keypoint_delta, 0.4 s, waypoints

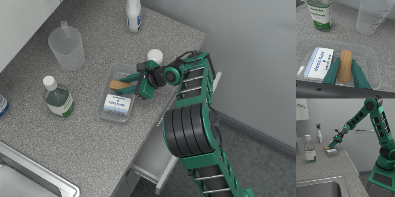R -100 1113 588, -70 69 17, 23 -1 97, 35. Camera 2054, 0 90 44, 100 0 0

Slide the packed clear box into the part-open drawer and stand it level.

R500503500497499485504499515
